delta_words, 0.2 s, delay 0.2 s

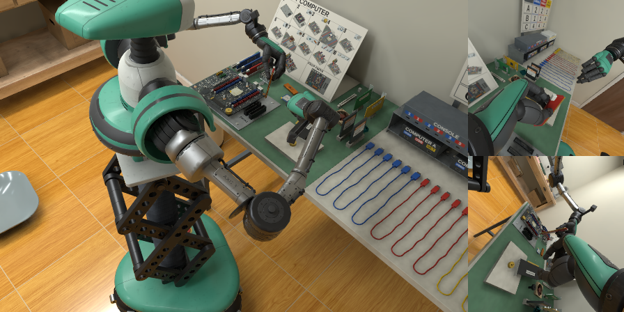R 198 905 982, 22 88 42, -61 -21 76, 12, tips 15 28 124, 15 66 125, 6 44 74, -10 40 66, -22 39 60. L 121 891 1177, -15 62 -77, -99 -9 11, 1, tips 15 -39 124, 23 -55 125, 6 -55 125, -10 -42 56, -22 -41 51. Base. Camera 1964, -1 74 67, 100 1 0

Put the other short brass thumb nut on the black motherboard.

R right 28 near 12 tipnear 14 cw 5 tipleft 7 open 1t500500500i500500500m500500500r500500500l500500500 L left 19 down 11 away 41 tipaway 12 cw 4 tipright 9 close 1t502483494i499508497m499508496r500500500l501500501 B500500500
